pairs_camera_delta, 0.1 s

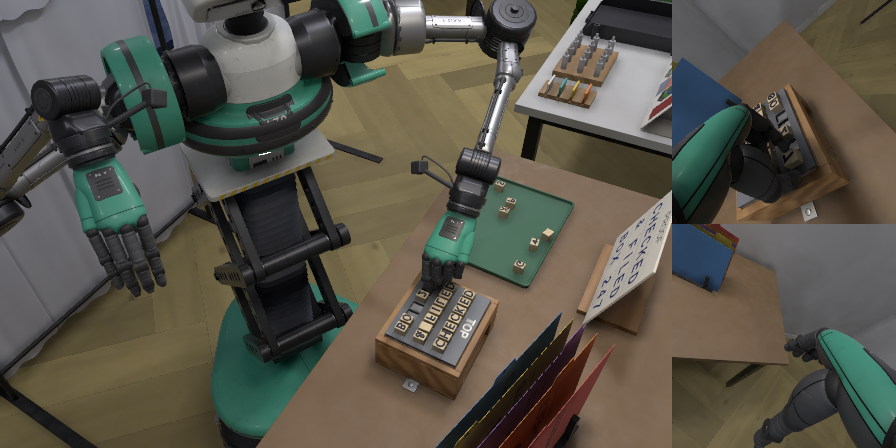R -262 38 822, 5 72 69, 48 59 -65, 96, tips 15 -12 123, 21 106 124, 4 106 125, -13 107 122, -28 104 102. L 182 101 1109, 1 76 65, 51 -57 65, 14, tips 16 -26 124, 16 -66 125, 7 -44 66, -10 -41 58, -22 -41 52. Base. Camera 954, -5 -71 -70

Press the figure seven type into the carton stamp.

R: position x=+0 y=+0 z=+0 thumb thumb_x=+0 thumb_y=+0 thumb_z=+0 index index_x=+0 index_y=+0 index_z=+0 middle middle_x=+0 middle_y=+0 middle_z=+0 ring ring_x=+0 ring_y=+0 ring_z=+0 | L: position x=+0 y=-3 z=-3 rotation rx=+0.0 ry=+0.0 rz=+0.0 grip=-1 thumb thumb_x=+0 thumb_y=+0 thumb_z=+0 index index_x=+0 index_y=+0 index_z=+0 middle middle_x=+0 middle_y=+0 middle_z=+1 ring ring_x=+0 ring_y=+0 ring_z=+0 little little_x=+0 little_y=+0 little_z=+0
